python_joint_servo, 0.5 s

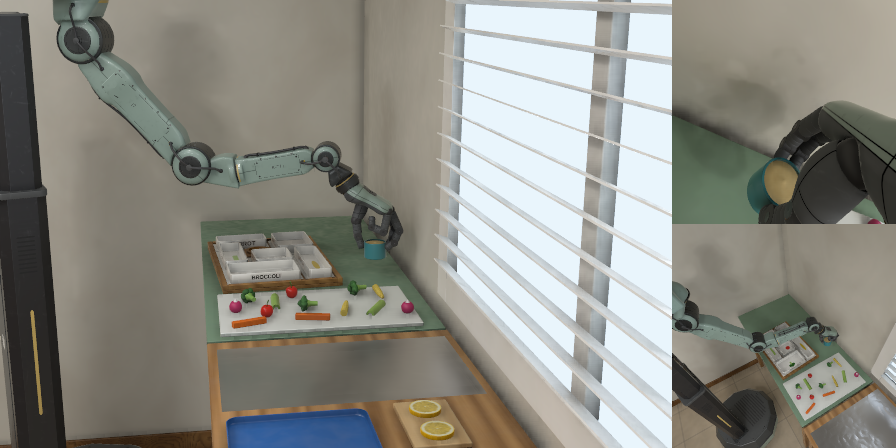R joints 31 35 66 0 -63 -1, 718 -355 104, 1 0 -100, 86 -50 1, 51, tips 20 20 149, 31 89 150, 9 90 150, -14 49 71. Torso joints 767. Base. Camera -382 -2372 743, 43 87 -25, 90 -44 0
arm.servo_j([0.536, 0.607, 1.144, 0.005, -1.098, -0.009])
arm.gripper.move(0.051)
arm.move_thumb(0.020, 0.020, 0.149)
arm.move_index(0.031, 0.089, 0.150)
arm.move_middle(0.009, 0.090, 0.150)
arm.move_ring(-0.014, 0.049, 0.071)
torso.move(0.767)
base.move(0.000, 0.000, 0.000)

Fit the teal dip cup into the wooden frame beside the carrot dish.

arm.servo_j([0.427, 0.348, 1.617, -0.061, -1.323, 0.095])
arm.gripper.move(0.036)
arm.move_thumb(0.021, 0.033, 0.147)
arm.move_index(0.030, 0.082, 0.149)
arm.move_middle(0.008, 0.083, 0.148)
arm.move_ring(-0.014, 0.051, 0.068)
